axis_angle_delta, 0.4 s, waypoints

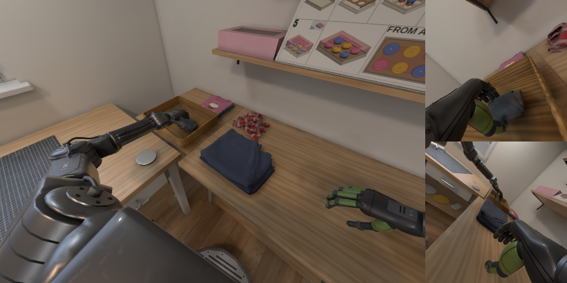R 389 -221 994, 9 29 -95, 27 91 31, 52, tips 15 13 124, 21 80 125, 4 81 126, -12 81 122, -28 82 109. L 589 496 919, 41 7 -91, -90 -15 -41, 55, tips 15 -12 124, 21 -82 126, 4 -82 125, -12 -82 122, -28 -84 109. Base. Head 29 46. Camera 93 39 1432, 61 33 -72, 48 -88 0

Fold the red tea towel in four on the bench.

right position: 0.0 0.0 0.0; rotation: 0.97 -0.25 0.02 0.1; gripper: 5.2; thumb: 0.1 0.0 0.0; index: 0.0 0.0 0.0; middle: 0.0 0.0 0.0; ring: 0.0 0.0 0.0; little: 0.0 -0.1 0.1
left position: -0.2 -0.3 3.0; rotation: -0.18 0.96 -0.23 4.8; gripper: 5.5; thumb: 0.0 0.1 -0.1; index: 0.0 0.0 -0.1; middle: 0.0 -0.1 0.0; ring: 0.0 0.0 0.0; little: 0.0 0.1 0.0
base: 0.0 0.0 0.0
